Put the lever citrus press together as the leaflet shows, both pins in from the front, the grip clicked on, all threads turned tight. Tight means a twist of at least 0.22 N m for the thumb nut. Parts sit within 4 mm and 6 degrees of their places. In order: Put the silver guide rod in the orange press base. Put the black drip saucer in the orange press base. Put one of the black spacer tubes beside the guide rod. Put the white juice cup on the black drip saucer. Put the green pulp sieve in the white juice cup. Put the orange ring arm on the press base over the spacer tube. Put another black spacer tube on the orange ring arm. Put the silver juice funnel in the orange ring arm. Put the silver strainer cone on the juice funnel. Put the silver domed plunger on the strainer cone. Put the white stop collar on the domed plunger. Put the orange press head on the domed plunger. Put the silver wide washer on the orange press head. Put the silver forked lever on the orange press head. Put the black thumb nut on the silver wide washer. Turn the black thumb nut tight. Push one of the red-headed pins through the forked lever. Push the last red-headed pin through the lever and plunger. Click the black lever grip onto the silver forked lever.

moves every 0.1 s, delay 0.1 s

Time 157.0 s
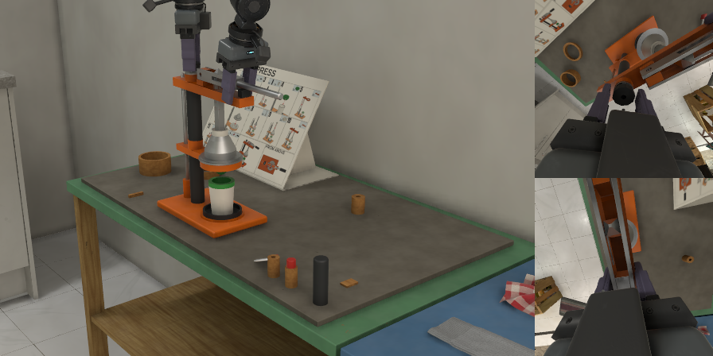C519 R482592646485597521580500561038e510498565 L456581680500600501497501400046e403483721

hold
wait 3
L501500500
hold
L501500500
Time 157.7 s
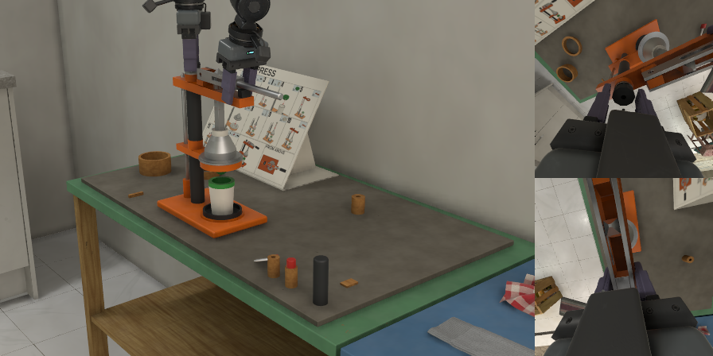C519 R482592646485597521580500561038e510498564 L456581680500600501500501400046e404483721

hold
hold
L500500500500500500460
L500500500500500500460
L500500500500500500460
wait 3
L501500500500500500460
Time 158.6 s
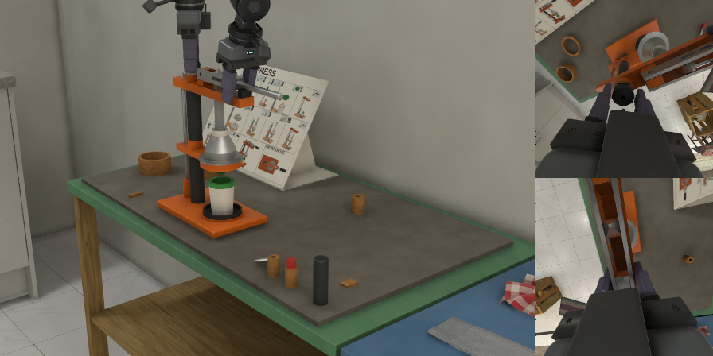C519 R482592646485597521580500561038e510498564 L456581680500600501500501400038e404483721

L501500500500500500490
L501500500500512500490
L501500500500535500490
L501500500500550500500e503489496
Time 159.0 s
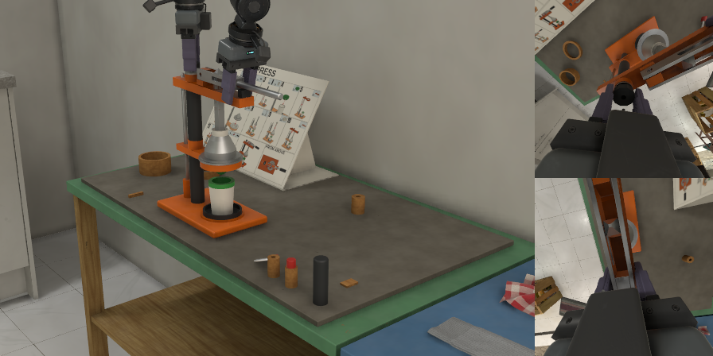C519 R482592646485597521580500561038e510498564 L456581680500600501475501403037e404482720

L501500500500554500500
L501500500500555500500e503487495
L501500500500555500500
L501500500500555501500e504485493
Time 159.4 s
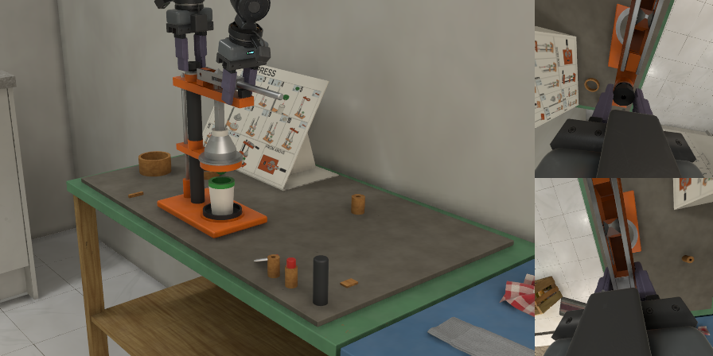C519 R482592646485597521580500561038e510498564 L456581680500600501417501444037e405477719

L501500500500555501500
L501500499500555500500
L501500499500555500500e504486492
L501500499500555501500
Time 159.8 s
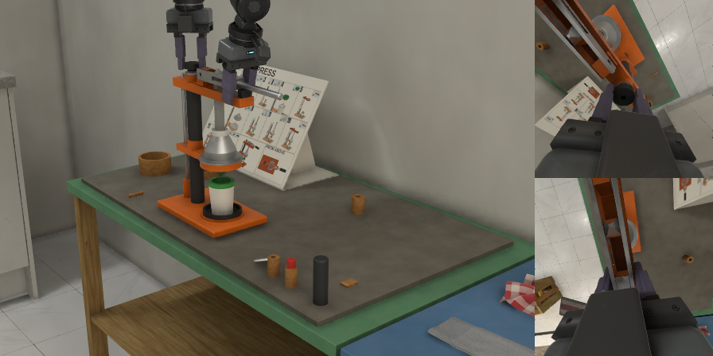C519 R482592646485597521580500561038e510498564 L456581680501600501403500525037e406472717

L501500499500555501500
L501500499500555500500
L501500499500555500500e502495496
L500500499500555500500
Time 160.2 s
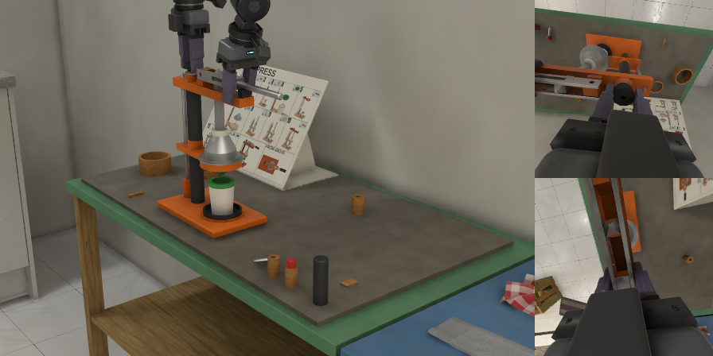C519 R482592646485597521580500561038e510498564 L456581680501600500454500589037e407466713

L500500499500555500500e501499499
L500500500500555501500e501500499
L500500500500555501500e501500499
L500500500500555500500e501498498
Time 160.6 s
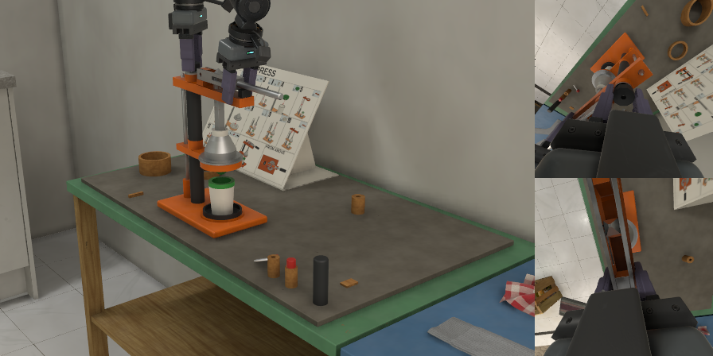C519 R482592646485597521580500561038e510498565 L456581680500600500536500593037e408465712

L500500500500554500500e501500499
L500500500500555500500e500505502
L500500500500555500500e500502501
L500500500500542500500
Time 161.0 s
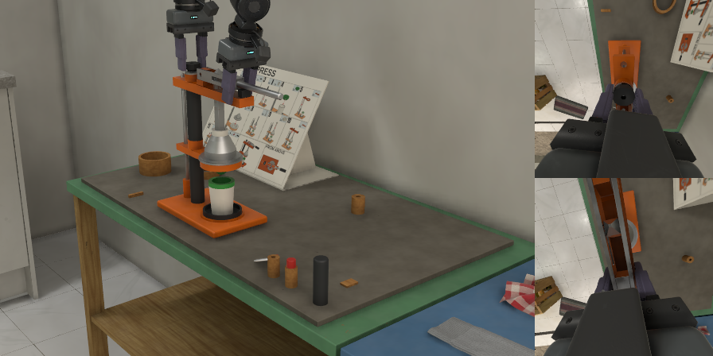C519 R482592646485597521580500561038e510498565 L456581680500600500594500535037e408465713

L500500500500520500500
hold
hold
L500500500500500500510
L500500500500500500509
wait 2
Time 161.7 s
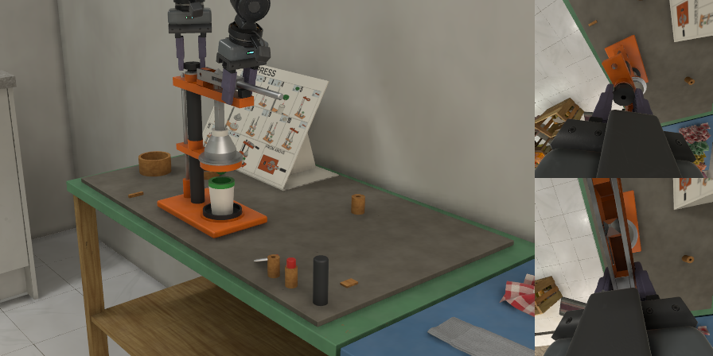C519 R482592646485597521580500561038e510498564 L456581680500600500600500508037e408464712

hold
L501499500
L501499500500496500500
L501500500500476500500
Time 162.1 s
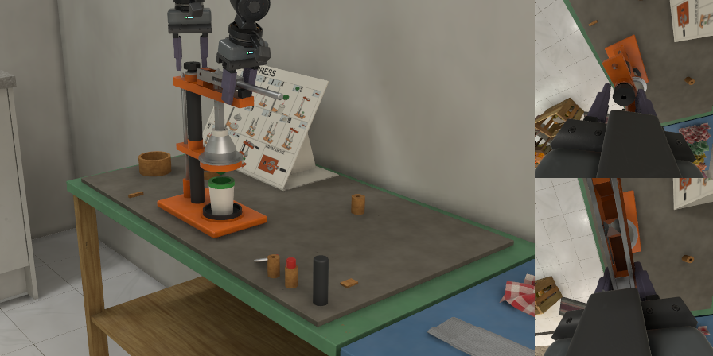C519 R482592646485597521580500561038e510498564 L456581680500600500600500508046e408464712

L500500500500455500500
L500500501501446500500
L501500501501445500500
L501500500500445500500
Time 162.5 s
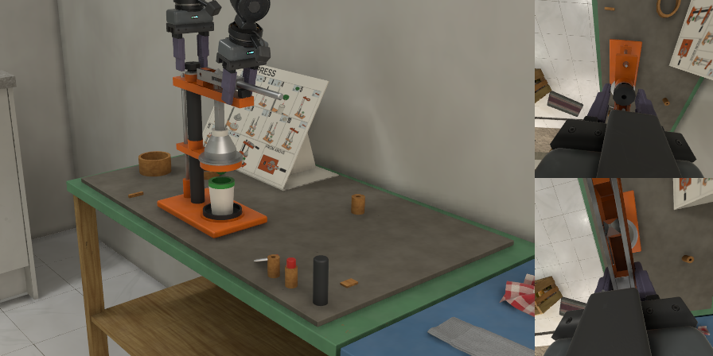C519 R482592646485597521580500561038e510498564 L456581680500600500573500568046e406471716

L501500500500444499500e496512507
L500500500500444499500
L500500500500445500500
L501500501500444500500
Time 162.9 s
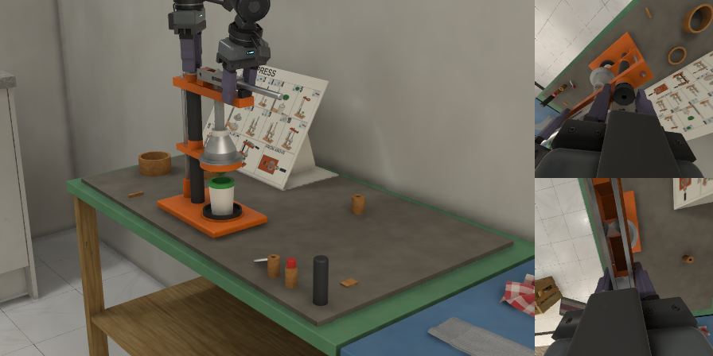C519 R482592646485597521580500561038e510498564 L456581679501600500507500600046e405475718

L501500500500444500500e498511504
L500500500500444500500
L500500500500445500500
L500500500500444500500e498510503
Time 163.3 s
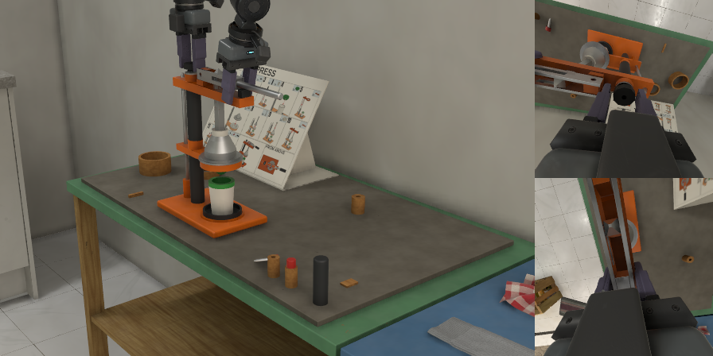C519 R482592646485597521580500561038e510498565 L456581680501600500429500570046e404481720

L501500500501444500500e503499497
Re500497500 L501500500500445500500
L500500500500445500500e501497499
L500500501500444500500e500498500
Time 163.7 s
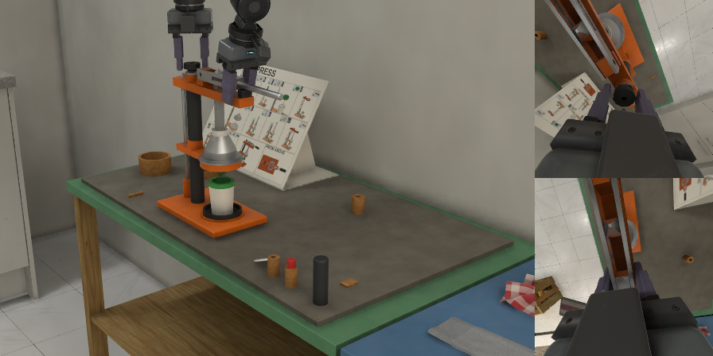C519 R482592646485597520580500560038e510498565 L456581679500600501400500493046e404483721

L500500500500444500500e500503500
L500499501500444500500e499499501
L500500500500445500500e500501500
L500500500500444500500e500497500
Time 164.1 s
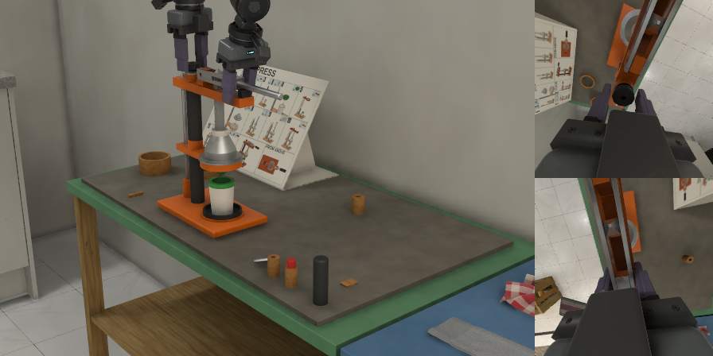C519 R482592646485597521580500561038e510498565 L456581680500600501440500420046e404483721

L500500500500448500500
L501499500500468500500e500501500
L501500500500489500500
hold
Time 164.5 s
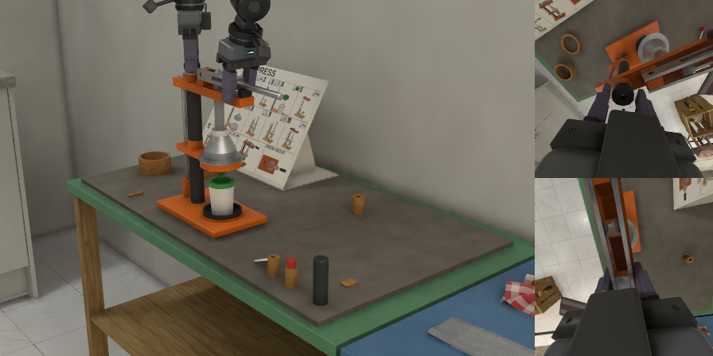C519 R482592646485597521580500561038e510498565 L456581680499600500506500400046e404483721

hold
L500500501500501500460
L500500501500501500460
L500500500500500500460
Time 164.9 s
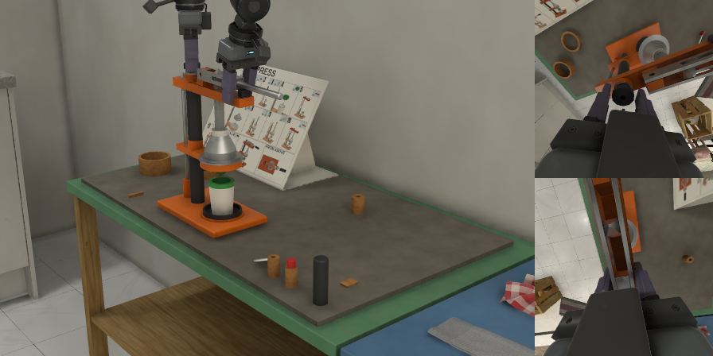C519 R482592646485597521580500561038e510498565 L456581680499600501508501400046e404483721

L501500500500500500461
L501500500500504500500
L501500500500523500500
L501500500500544500500
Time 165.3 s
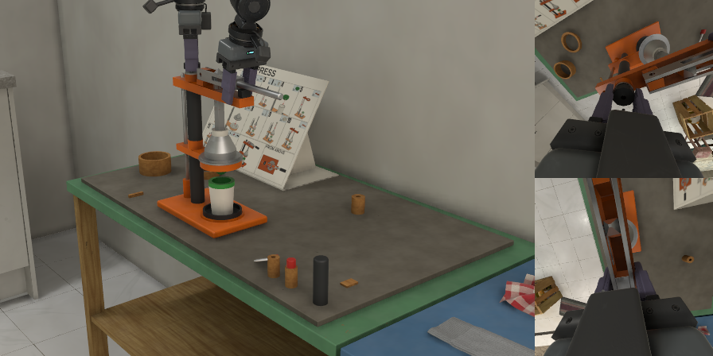C519 R482592646485597521580500561038e510498565 L456581680499600501505501400037e404483721

L501500500500553500500e503488496
L501500500500555500500
L501500500500555500500e503484494
L501500500500555500500
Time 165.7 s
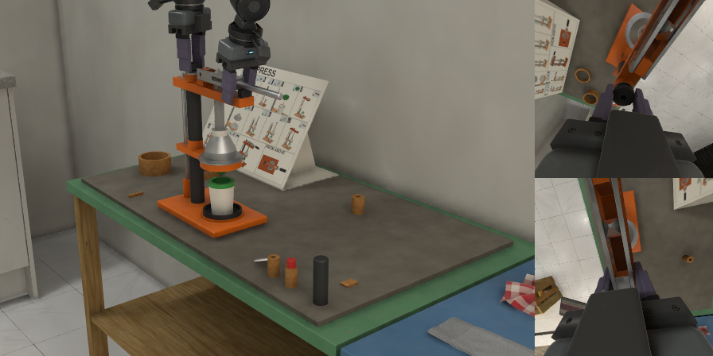C519 R482592646485597521580500561038e510498565 L456581680500600501436501423037e405478719

L501500500500555500500
L501500500500555500500e504487493
L501500500500555501500
L501500500500555501500
